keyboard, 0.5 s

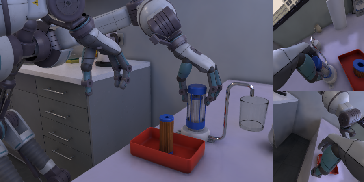R -95 174 665, 0 100 0, 73 0 69, 85, tips 21 5 154, 30 111 155, 6 111 155. L 185 233 710, 0 100 0, -92 0 39, 45, tips 21 -22 153, 30 -88 155, 6 -87 155. Camera 367, -1 28 96, 100 2 0

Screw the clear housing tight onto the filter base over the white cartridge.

L> a1 r1 s1 e40 x15
